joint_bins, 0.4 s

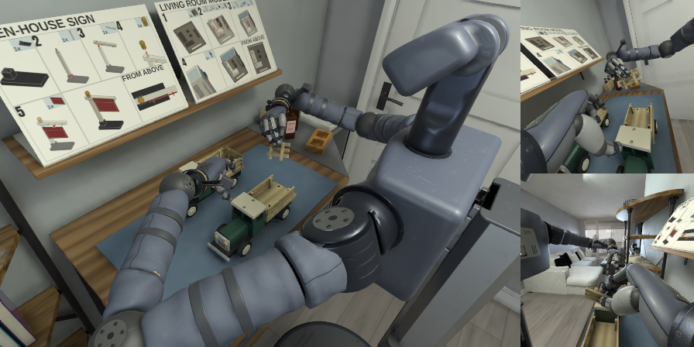R joints 54 38 -45 80 136 -91 -37, 454 -119 290, -64 45 -62, 16 87 47, 0, tips 15 40 124, 24 54 126, 6 54 125, -10 42 56, -22 42 51. L joints 62 65 -69 120 111 -33 -15, 444 97 262, -7 -53 -84, -55 73 -41, 47, tips 15 -4 124, 15 -89 126, 6 -44 74, -10 -40 66, -22 -39 59. Torso joints 799. Base. Camera -21 541 820, 49 -60 -63, -75 -66 5

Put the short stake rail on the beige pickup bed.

132 146 116 145 98 123 115 0 128 128 128 128 127 127 128 128 128 128 128 128 128 128 128 131 160 116 145 70 123 170 125 128 128 128 128 128 128 128 128 128 128 128 128 128 128 128 128 128 128 128
